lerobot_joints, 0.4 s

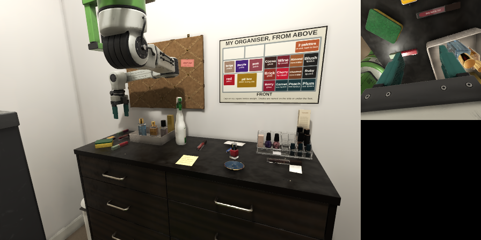R joints -2 85 -95 88 -96 83 8, 668 387 167, 1 3 -100, 99 -12 0, 68. Torso joints 563. Base. Camera -151 -414 361, 88 43 -22, 43 -90 -5
{"j1.pos": -2.4, "j2.pos": 84.5, "j3.pos": -95.1, "j4.pos": 87.8, "j5.pos": -95.7, "j6.pos": 83.0, "j7.pos": 7.8, "grip.pos": 73, "t1.pos": 563.1, "forward.pos": 0.0, "left.pos": 0.0, "turn_left.pos": 0.0}

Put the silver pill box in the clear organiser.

{"j1.pos": -2.4, "j2.pos": 84.5, "j3.pos": -95.1, "j4.pos": 87.9, "j5.pos": -95.7, "j6.pos": 83.0, "j7.pos": 7.9, "grip.pos": 73, "t1.pos": 563.1, "forward.pos": 24.4, "left.pos": 46.9, "turn_left.pos": 0.0}
